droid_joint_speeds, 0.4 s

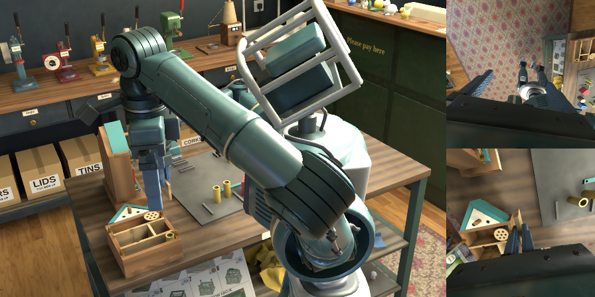R joints 54 82 -56 116 -95 90 98, 368 -389 150, 0 1 -100, -91 -41 0, 7. L joints 163 41 -119 92 -38 112 -133, 327 228 536, 0 0 -100, 0 -100 0, 110. Torso joints 489. Base. Camera 257 877 935, -5 -88 -48, -100 9 -5

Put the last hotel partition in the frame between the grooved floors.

[0.27, -0.79, -0.12, -0.19, -0.24, 0.33, 0.51, 1.00, 0.00, 0.00, 0.00, 0.00, 0.00, 0.00, 0.00, 0.00, 0.000, 0.000, 0.000, 0.000]
